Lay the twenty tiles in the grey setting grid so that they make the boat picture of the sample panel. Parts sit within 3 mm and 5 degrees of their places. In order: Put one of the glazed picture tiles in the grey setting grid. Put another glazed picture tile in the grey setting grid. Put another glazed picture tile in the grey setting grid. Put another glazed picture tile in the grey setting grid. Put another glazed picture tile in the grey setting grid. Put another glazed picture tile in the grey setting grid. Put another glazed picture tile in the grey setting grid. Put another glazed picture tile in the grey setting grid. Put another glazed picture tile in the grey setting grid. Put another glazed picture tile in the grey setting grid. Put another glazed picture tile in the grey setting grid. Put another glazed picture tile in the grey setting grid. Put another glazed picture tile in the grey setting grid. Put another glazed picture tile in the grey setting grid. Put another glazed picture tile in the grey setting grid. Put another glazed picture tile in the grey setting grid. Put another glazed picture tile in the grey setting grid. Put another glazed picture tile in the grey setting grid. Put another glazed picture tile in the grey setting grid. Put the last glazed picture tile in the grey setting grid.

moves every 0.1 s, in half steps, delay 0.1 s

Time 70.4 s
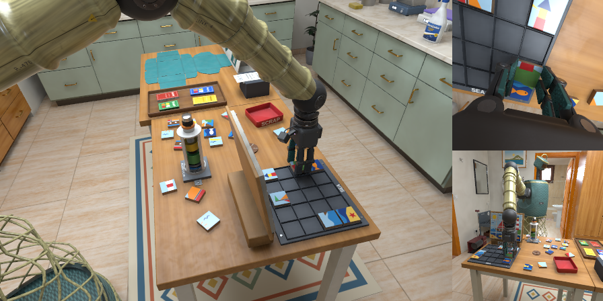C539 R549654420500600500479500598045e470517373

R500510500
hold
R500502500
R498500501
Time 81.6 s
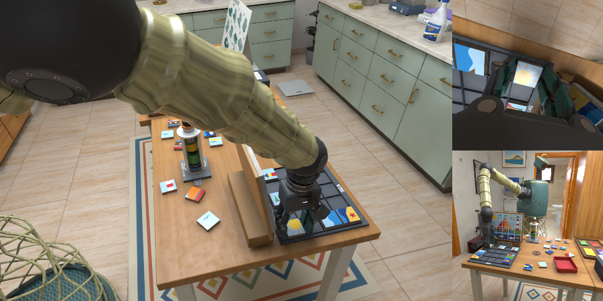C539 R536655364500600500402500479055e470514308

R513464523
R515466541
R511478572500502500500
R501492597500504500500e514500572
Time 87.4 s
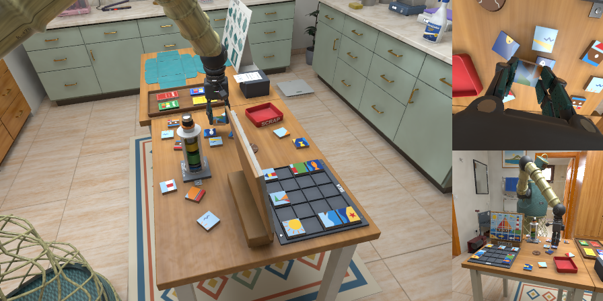C539 R493645470500600500400500495045e456504392

R585500407500494500500
R584500409500492500500
R586498408499492498500
R585498411499492498500
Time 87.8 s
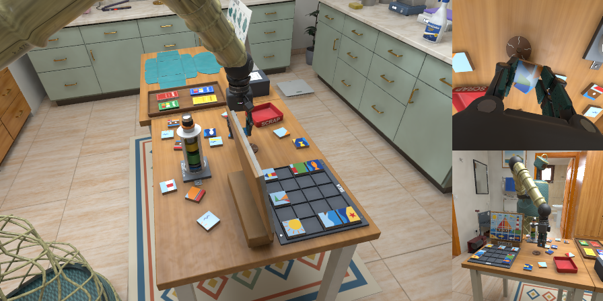C539 R512645450500600500401500489045e465507375

R584498409499492498500e532520424
R584500409500492500500
R586498408500492500500
R586500408500494500500
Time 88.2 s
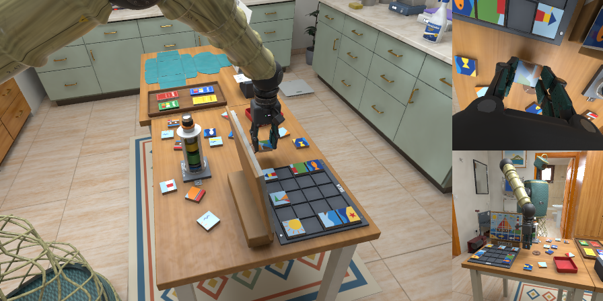C539 R528645433499600500401500483045e471511358

R584498409499494498500
R580498414499494498500e518530440
R575500420499496498500
R558510436
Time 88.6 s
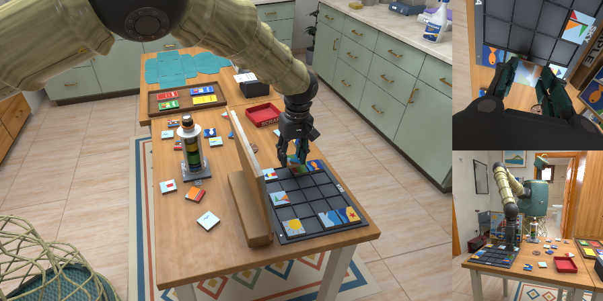C539 R546645414500600500402500479045e475518345

R542516454499498498500
R522518476
R509516492
R501512497
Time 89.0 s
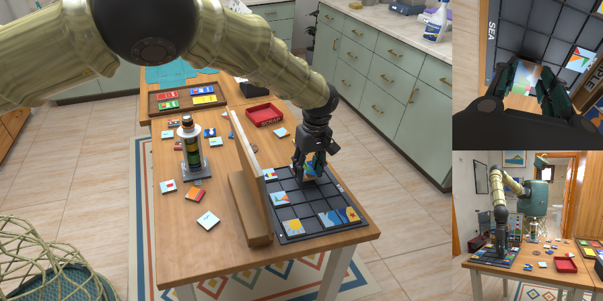C539 R552650407500600500402500479045e477523343

R500504500
hold
hold
hold
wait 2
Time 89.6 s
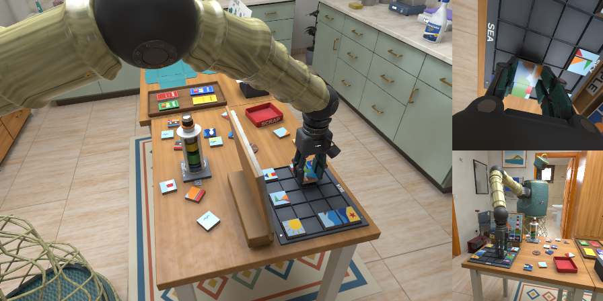C539 R553650407500600500402500479045e477523343

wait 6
R495504503
R495510503
R497514502
R498516501
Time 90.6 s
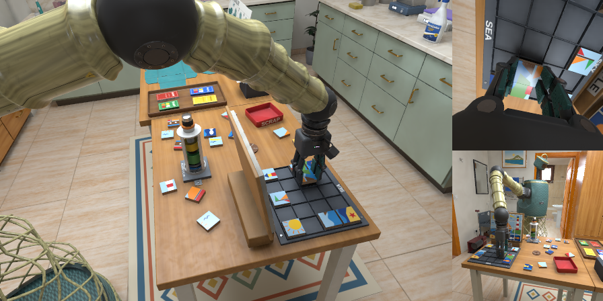C539 R552652407500600500402500479045e477524344

R498516501
R498512501
R498506501
hold
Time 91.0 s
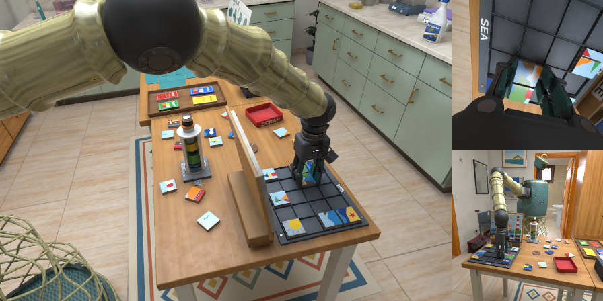C539 R552655407500600500402500479045e478526345

hold
R500500500500500500510
hold
R497498499
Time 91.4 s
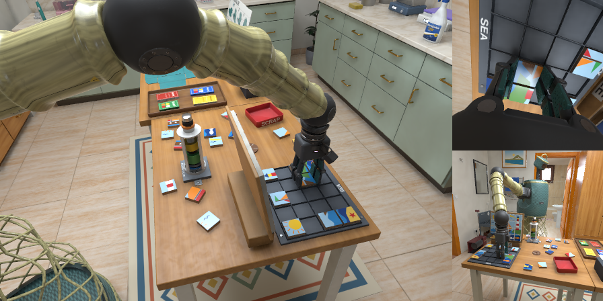C539 R552656407500600500402500479056e478526345

hold
hold
hold
hold
R498486504
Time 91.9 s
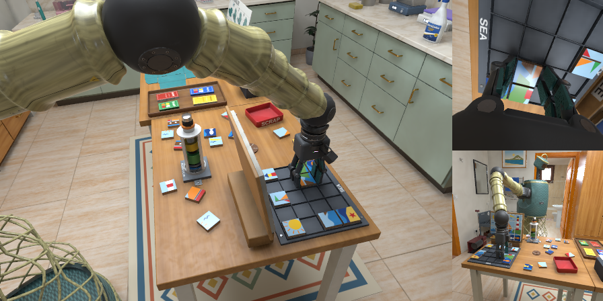C539 R552655407500600500402500479055e478526345

R493470507500502500500
R479462523500506500500
R462464541500510500500e489468517
R440474565500518500500e484462534
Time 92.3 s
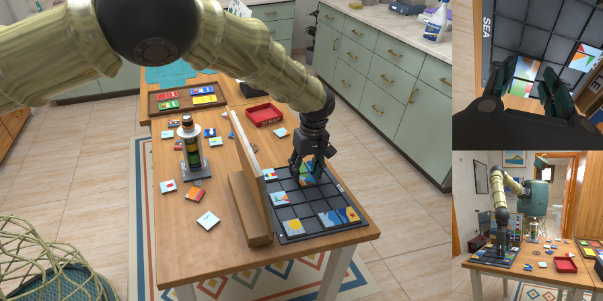C539 R549650410500600500402500482055e476520346

R422486582500528500500e480460554
R409492588500534500500
R403494589500538500500
R401494586498542501500
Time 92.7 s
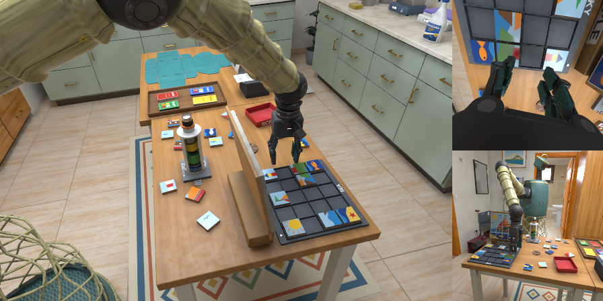C539 R530647430501600500400501507055e470510360

R399496583498546501500
R397498579501550502500e456460583
R394500576501550502500e452462584
R393500574500550500500e445464591
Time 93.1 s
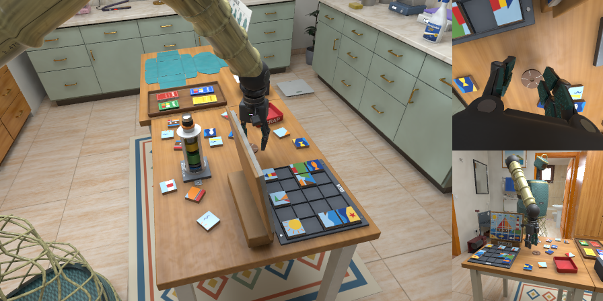C539 R510647446500600500408500538055e460501380

R393502574500552500500
R392504573500552500500
R392504573501552502500
R392502573501550502500
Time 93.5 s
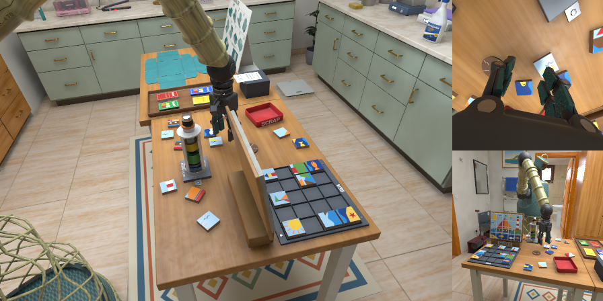C539 R487648462501600500429501570055e445494401

R391502571500548500500
R391502574500546500500
R391504571500542500500
R394504572501538502500e421498569
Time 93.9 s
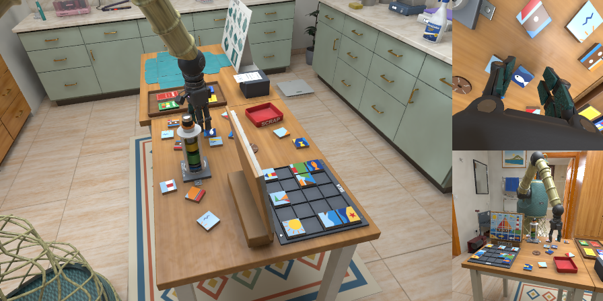C539 R463648478501600500459500591055e425491421

R402504569501534502500e427504560
R417508559500526500500e436508551
R432512549500518500500e447512544
R455514534501510502500
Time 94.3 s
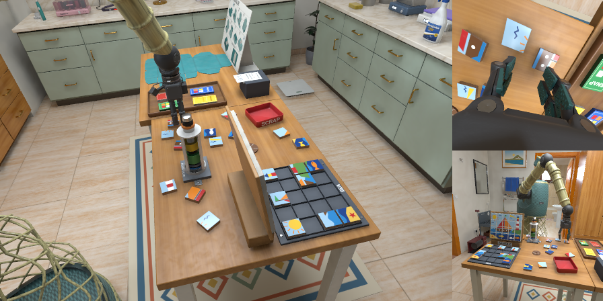C539 R443650492501600500481501598055e410493432

R476516518501506502500
R492510505
hold
hold
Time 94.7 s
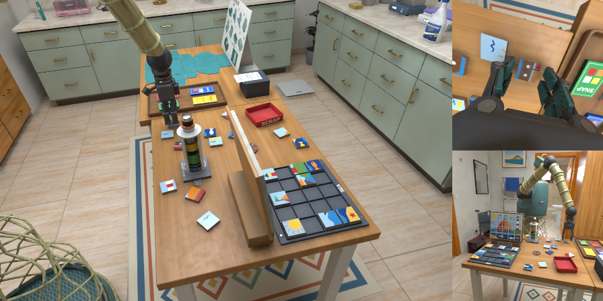C539 R438653495500600500485500599055e408494435

hold
hold
hold
hold
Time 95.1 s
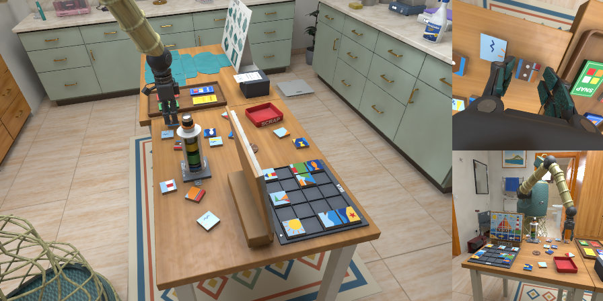C539 R438652495500600500485500599055e409494435

hold
R502500499
hold
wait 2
R500508500
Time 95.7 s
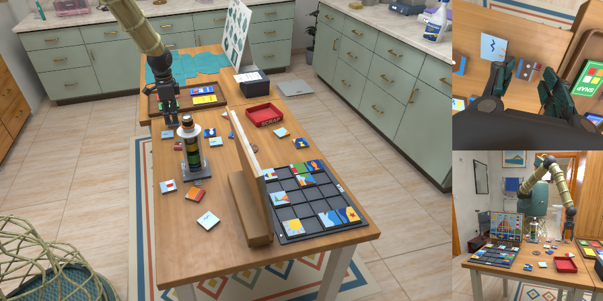C539 R438652495500600500485500599055e409494435

R503516501
R503522501
R503522501
R500516500
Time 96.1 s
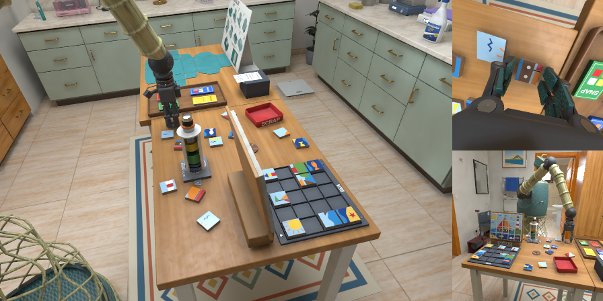C539 R439657495500600500485500599055e410498436

R500508500
hold
hold
R498500501500500500475
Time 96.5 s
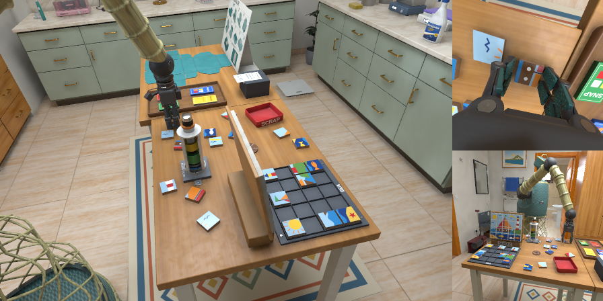C539 R439658495500600500485500599055e410498437

hold
hold
hold
hold
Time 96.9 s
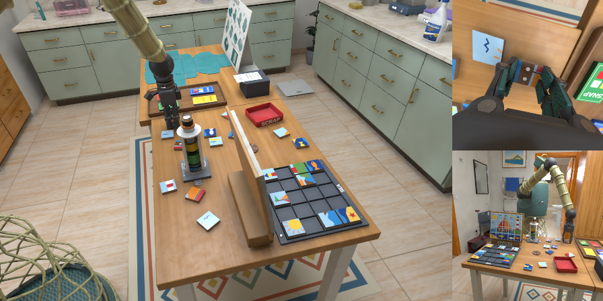C539 R439658495500600500485500599045e410499437

hold
R500486500
R501470497
R509454492500496500500
R518448484500492500500
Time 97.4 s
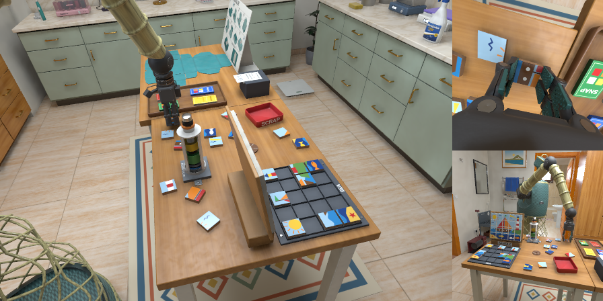C539 R440652495500600500483500599045e410494434

R542456465500482500500
R565470446498468501500
R583484434498454501500
R592492425500442500500
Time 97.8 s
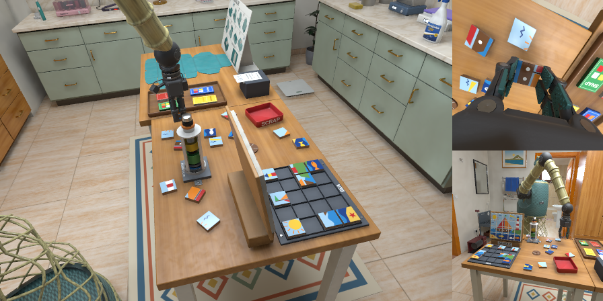C539 R453645484500600500461500592045e420489422

R597496422500432500500
R597496425500428500500e602512400
R599496426500424500500
R601496424500422500500
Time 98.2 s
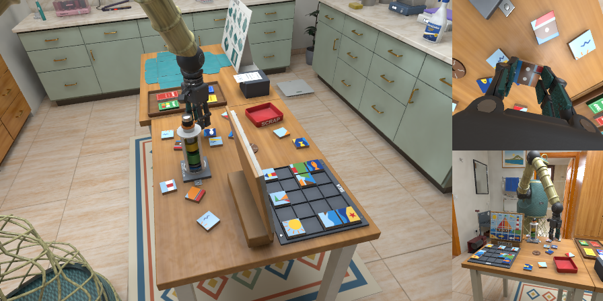C539 R474644468500600500419500559045e443491401

R597496425500424500500
R598496427499426498500
R598496427499432498500
R597496425500440500500e561538396
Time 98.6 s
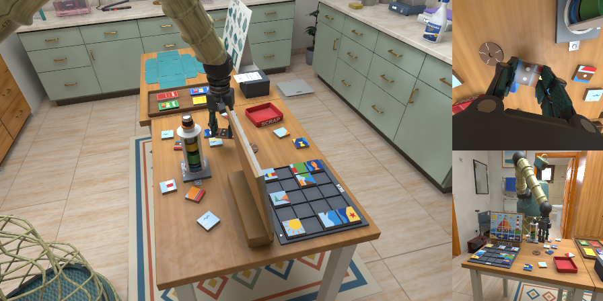C539 R496644451500600500400500508045e459497378

R596496423500450500500e553538398
R597496422502462499500e542534411
R596496421502478499500e532532422
R592498421499492498500e525530431
